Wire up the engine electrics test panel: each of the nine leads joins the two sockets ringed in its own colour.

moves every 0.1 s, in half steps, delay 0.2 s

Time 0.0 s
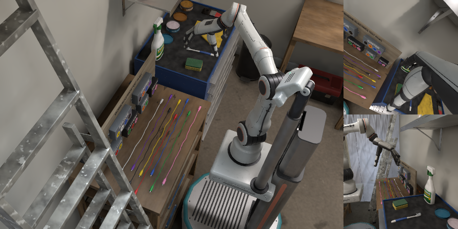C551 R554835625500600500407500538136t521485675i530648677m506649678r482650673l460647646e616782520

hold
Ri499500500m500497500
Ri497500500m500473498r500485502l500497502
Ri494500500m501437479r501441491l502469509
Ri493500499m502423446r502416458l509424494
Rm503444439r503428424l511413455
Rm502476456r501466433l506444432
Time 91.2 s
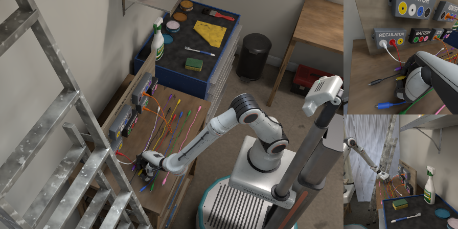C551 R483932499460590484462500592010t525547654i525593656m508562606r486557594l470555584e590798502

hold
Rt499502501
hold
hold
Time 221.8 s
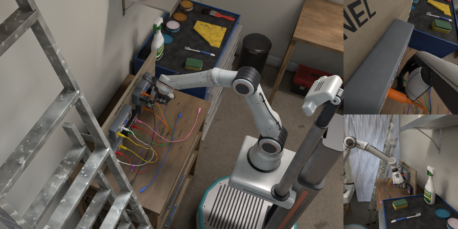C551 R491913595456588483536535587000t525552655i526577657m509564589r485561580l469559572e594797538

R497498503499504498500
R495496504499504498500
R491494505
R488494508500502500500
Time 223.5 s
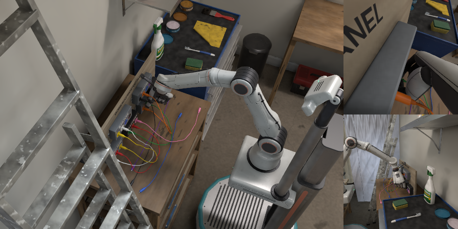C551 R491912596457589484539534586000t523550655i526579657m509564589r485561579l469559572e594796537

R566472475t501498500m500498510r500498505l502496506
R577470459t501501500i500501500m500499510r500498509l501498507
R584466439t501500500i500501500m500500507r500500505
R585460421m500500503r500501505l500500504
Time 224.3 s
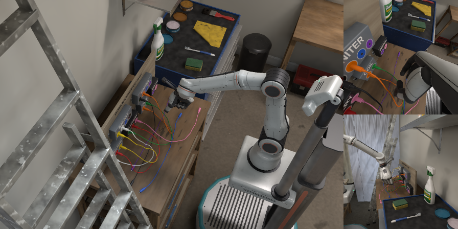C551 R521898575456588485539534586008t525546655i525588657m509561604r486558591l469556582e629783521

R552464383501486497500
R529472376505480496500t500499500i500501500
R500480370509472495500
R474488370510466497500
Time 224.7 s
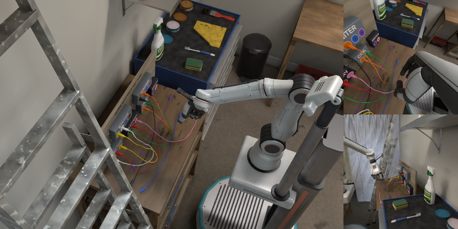C551 R534890551457589485534532589008t525545655i525588657m509562605r486557594l470556584e650783516

R451496375510464499500
R437502379513460502500
R427508385514458504500
R419510389512458505500
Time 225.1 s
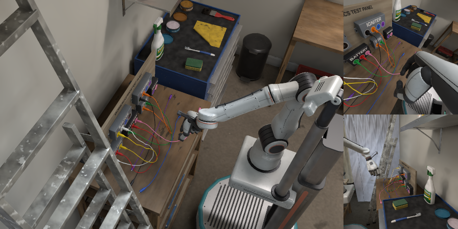C551 R528888524461591485512521597010t525545655i525589657m509562605r486557594l470556584e644782519

R416510390513458507500
R417510394511458509500
R419518395512458511500
R424530402510460512500
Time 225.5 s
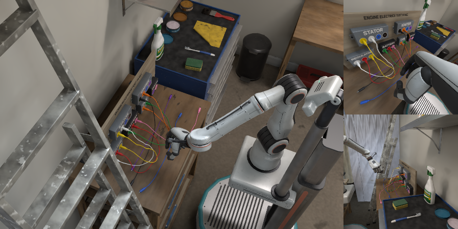C551 R511890500464592485482509598010t525545655i525589657m509562605r486557594l470556584e628783513

R444566427507470508500
R468600458502482506500
R488608483499492504500
R498596494
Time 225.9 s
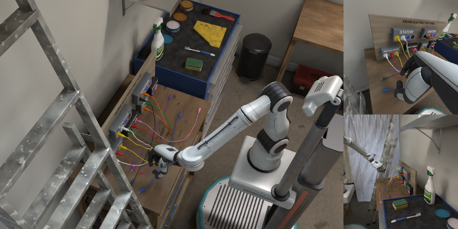C551 R496904481463591483458500591010t525545655i525589657m509562605r486557594l470556584e612787504

R502570499
R502546499
R503522501
hold
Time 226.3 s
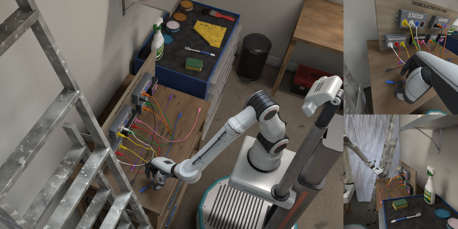C551 R496919481462591482457500590010t525545655i525589657m509562605r486557594l470556584e603791499

hold
hold
R500500500
R497502499
R486512494
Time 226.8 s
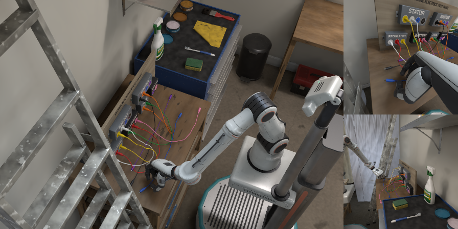C551 R496921481462591482456500590010t525545655i525589657m509562605r486557594l470556584e603792498

R471522486
R461534483
R462540485
R476538491
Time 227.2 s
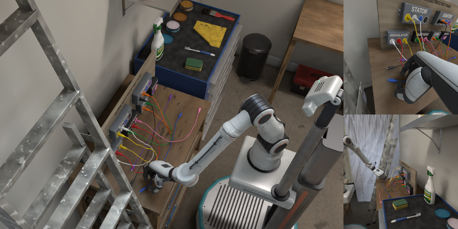C551 R491925478462591482456500590010t525545655i525589657m509562605r486557594l470556584e596796495

R492528496
R502512499
R503508501t500502501i500498501
Rt499504501i500496501
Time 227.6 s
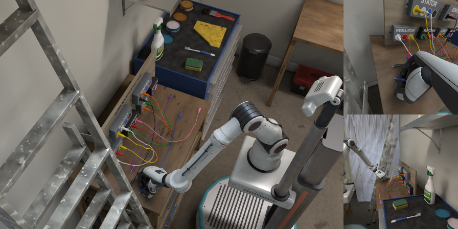C551 R487932476462591482457500590009t525545654i525589656m509562605r486557594l470556584e591800493

hold
Ri500496501
Rt499502500i500496500
Rt499502500i500495500
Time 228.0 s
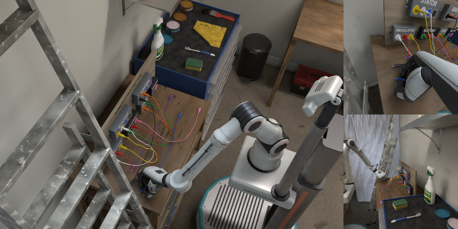C551 R487932476462591482456500590004t525548654i526585656m509562605r486557594l470556584e591800493

Rt499503500i500496500
Rt499503501i500496501
Rt499499501i500499501
Rt499502499i500497499m500500499r500500499l500500499
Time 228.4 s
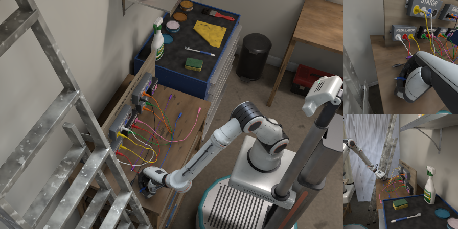C551 R486932476462591482456500590000t526550654i526581656m509562605r486557594l470556584e591800493

Rt499507497i501494496m500499495r500500496l501500496
Rt500511496i502491495
Rt500510496m500500495r500500496l501501496
Rt500510496i502491496m500500495r500500496l501501496
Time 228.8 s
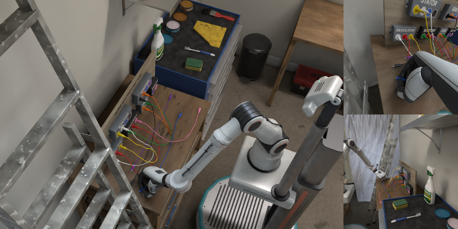C551 R486932476462591482456500590000t526551653i526578655m509562602r486557591l470556582e591800493

Rr500500496
Rm500500496r500501496l500501497
Rt500510496m500500496r500501496l500501497
R504500505
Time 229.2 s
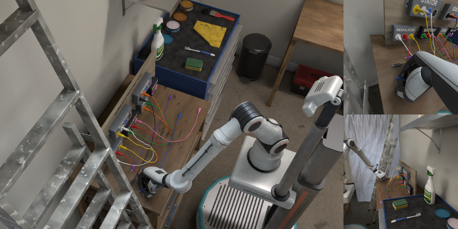C551 R487932476462591481456500590000t526551653i527578655m509561597r486557586l470557578e591800493

R516482510m500500496r500501496l500501497
R528458514
R535422518t500509497i501492497m500501497r499501497l500501498
R537398518t500508497i501493497m500502498r499502498l500501498
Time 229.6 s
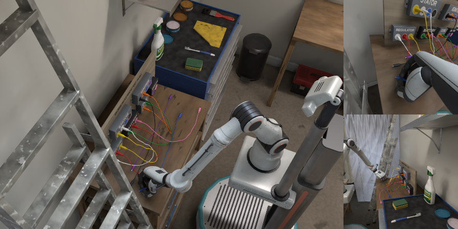C551 R488930477462591482457500590000t526552653i527578655m509562592r486558582l469558574e595797495

R525378513t500509496i501492496l500501499
R512370513t500510495i501490495r500502499
R503374537497508497500t501511495
R498388568494516495500t501512495i502489495
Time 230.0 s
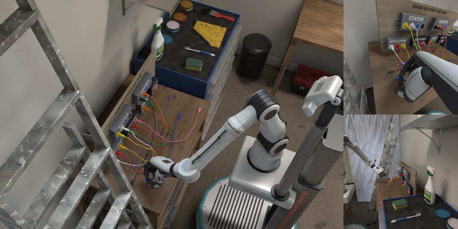C551 R494907480462590482456500590000t525552654i527578656m509563589r486560580l469559572e612787503

R493420599489526493500
R490446616487534491500
R490470610485540492500
R490480597485544492500
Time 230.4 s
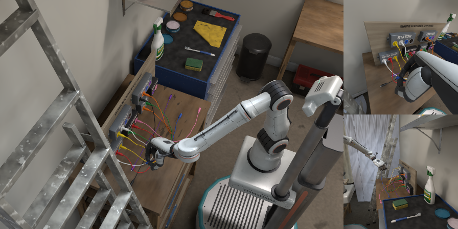C551 R494887496463591482470507595000t525552655i527578657m509564589r486561579l469560572e620784511

R492488582484546495500
R495492573484546495500
R497496566482546497500
R492496563483544499500
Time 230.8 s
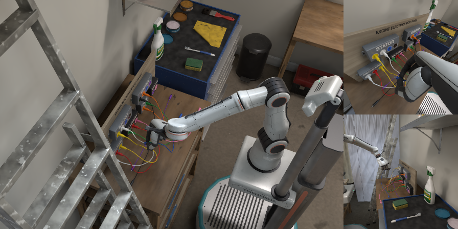C551 R492883516461590482502520598000t525552655i527578657m509564589r486561579l469560572e615785513

R479498561485538500500
R467500556487530500500
R461502543494518500500
R465502528
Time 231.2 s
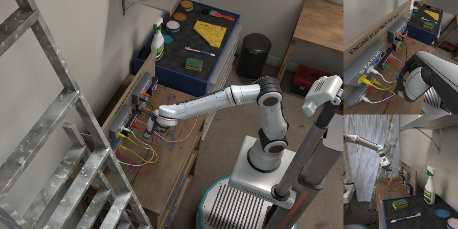C551 R487883530456588483533533588000t525552655i527578657m509564589r486561579l469560572e607788516

R479500513
R491498505501500502500
R499496503t501510495i501491495
R501498502t501507497i501494497m500501499r499501499
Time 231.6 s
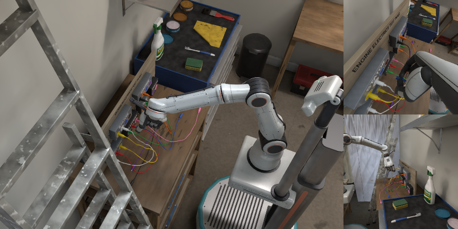C551 R481883534456588484536534587000t525552655i527578657m509564589r486561579l469560572e601790516

Rt501505497i501496498
hold
hold
hold
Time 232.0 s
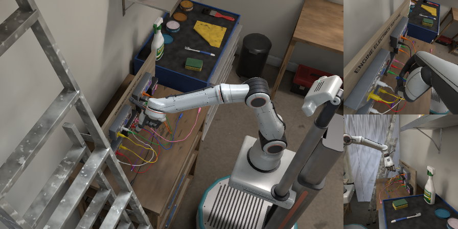C551 R480883534456588484536534587000t526552655i527578657m509565588r485561579l469560572e601790516

hold
hold
hold
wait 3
R503496503
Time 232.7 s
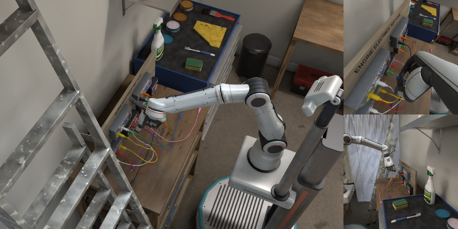C551 R480883534456588484535534587000t526552654i527578657m509565588r485561579l469560572e601790516

hold
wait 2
R484498509497504499500
R468496518494506495500
R460498521t501506497i501495497
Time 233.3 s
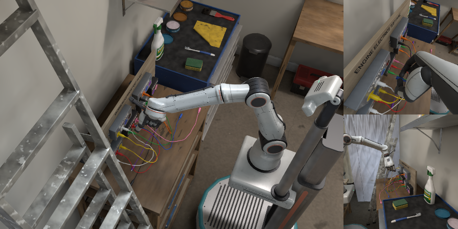C551 R480883535456588484536534587000t526552654i527578657m509565588r485561579l469560572e600791517

R467498516497502499500t501507497i501494497m500500501
R476498512t501509496i501492496
R484498509t501510496i501491496
R489496505t501509496i501493496
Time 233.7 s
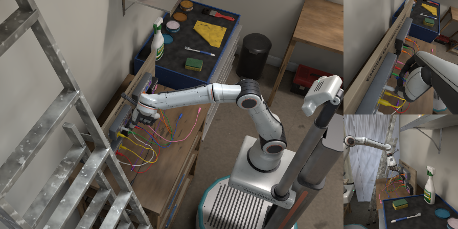C551 R472883538458589483539535585000t526552654i527578657m509565589r485561579l469560572e591796518

R491498505t501505498i501496498m500500499
hold
Rt502506497i501494497
R501496504501500502500t502508496i501493496
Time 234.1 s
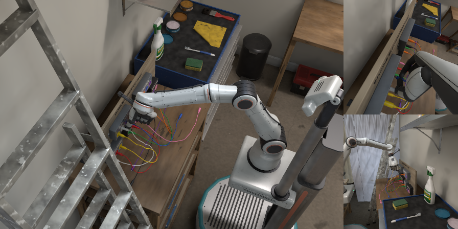C551 R470883539458589483539535585000t525552655i526578657m509565589r485561579l469560572e589797518

Rt502509496i501492496m500500501
Rt502510495i502491495
Rt502512494i502490494
Rt503519490i503483490m500499501r500500501l501499501
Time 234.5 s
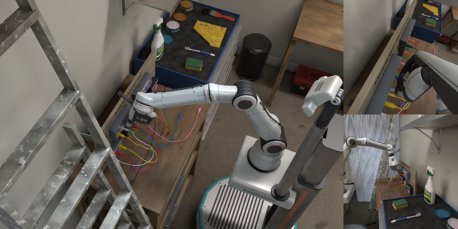C551 R469883539457589483539535585000t525552655i526578657m509564589r485561579l469560572e590797518

R501494502t505528483i505474482
R501492502t505529483
R501492502t505529482i503472480
R501498504i505472481m500500499r500500499l500501499
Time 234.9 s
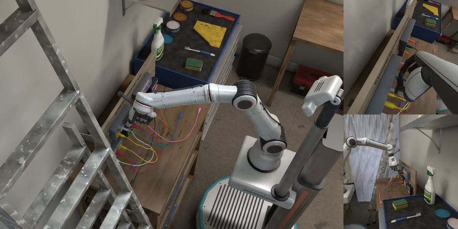C551 R469883539457589483539535585000t525553654i528578657m509564590r485561580l469559573e590797518

R501502504
R501504504
R502504506
hold
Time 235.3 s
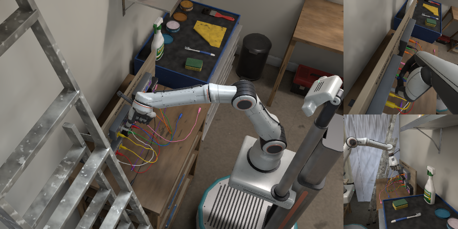C551 R469883539457589483539535585000t524553655i526577657m509564589r486561579l468560572e589797518

R501498504
R503496503
hold
hold
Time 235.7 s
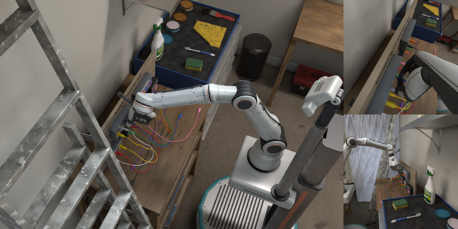C551 R469883539457589483539535585000t524553655i526577657m509564589r486561579l468560572e589797518

R509498501t507528483i506475482
R515498500t506524486i505478486m500501500r500501499
R520498498t505521488i504482488
R518496497t504518490i503485490m500501499
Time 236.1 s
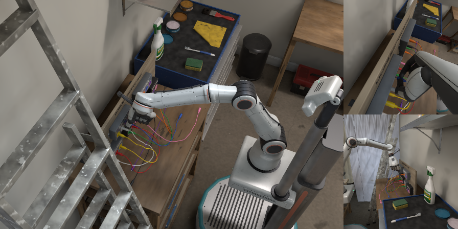C551 R469883539457589483539535585000t525553655i526577657m509564589r486561579l468560572e590796518

R511498496t503514493i502489493m500501498r499501498l500501499
Rt503509496i501493496m500501497r499502498l500501498
Rt502507496i499494496m500500499r500501499l501500499
Ri501494497m500499501l501499500
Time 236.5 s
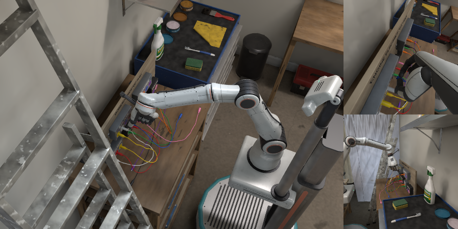C551 R472883539457589483539535585000t526553655i527577657m509565587r485562578l468560571e592795518

Rr500499501l501499501
Rt501507497
R500498500499496496500i501495497m500500501l501500501
R496498501498494494500
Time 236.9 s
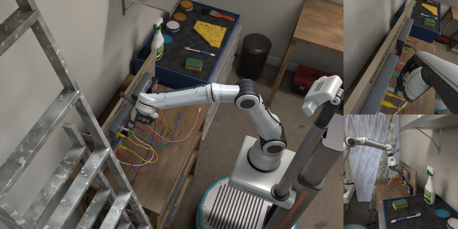C551 R472883538457589483539535585000t527552655i526578657m509564588r486562578l468560571e592795518

R493498504499496496500
R492498507499496498500
R494498506
R493498504
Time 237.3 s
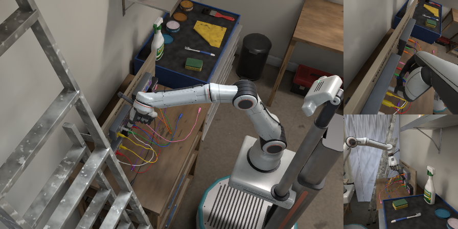C551 R470883539461590481537535586000t527552655i526578657m509564588r486561579l468560572e589797518

R497498503
Ri501494497
Rt501508496i501493497
Rt502509495i502492496
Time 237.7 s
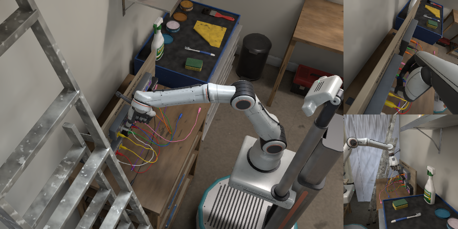C551 R469883539461590480537535586000t526552655i526578657m509564588r486561579l468560572e588798519

Rt502513494i502488494m500499501r500500501l501499501
R501496504t503521488i504481488m500499503r500499502l501499502
R499494504t505529482i506473481m500499502
R499494504t505530482
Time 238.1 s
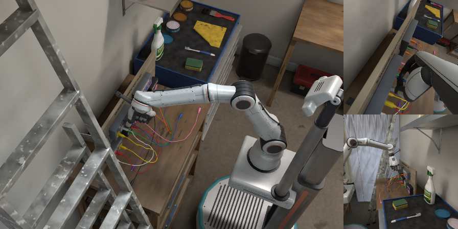C551 R469883539461590480537535586000t526552655i526578657m509564589r486561579l469559572e588797519

Rm500501499r500501499l500500499
R499500504
R499504504i506472481
R500506506
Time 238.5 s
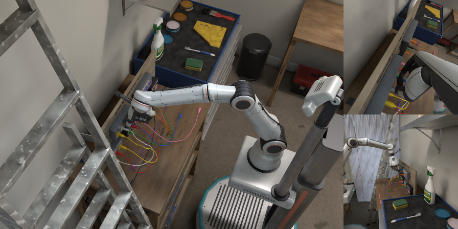C551 R469883539461590480537535586000t526553655i526578657m509564590r486561580l469559573e588798519

hold
R502500506
R501498504
R501496504
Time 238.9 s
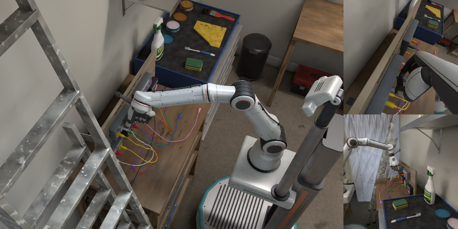C551 R469883539460590480536535586000t526553655i526577657m509564590r486561580l468559572e588798519

hold
hold
R504496507
R505492509
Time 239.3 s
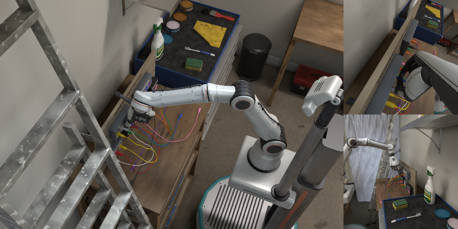C551 R469883539461590480537535586000t526553655i526577657m509564590r486561580l468559572e588798519

hold
hold
R502498508
R502502506
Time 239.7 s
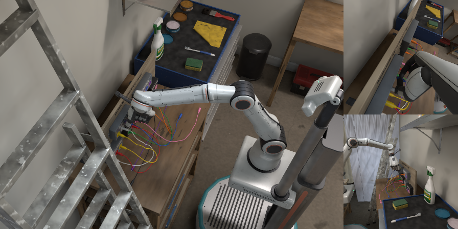C551 R469883539461590480536535586000t526553655i526577657m509564590r486561580l468559572e588798519

R502502506
R502502506
R500500506499502498500
R498498507498500494500
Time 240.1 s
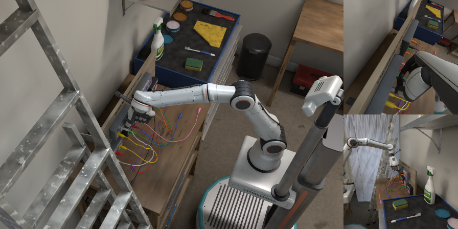C551 R469883539461590480536535586000t526553655i526577657m509564590r486561580l468559572e588798519

R496496508498500494500
R494494506498500494500
R488496510
R485496511
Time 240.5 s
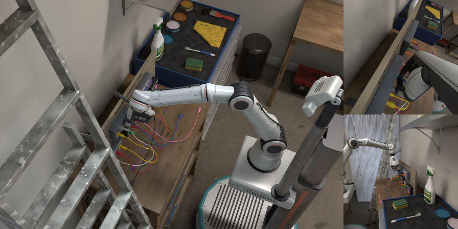C551 R468883539464591480537534586000t526553655i526577657m509564590r486561580l468559572e585800519

R488496510
R492496509
hold
Rt504529482i506473480m500500499l501501500
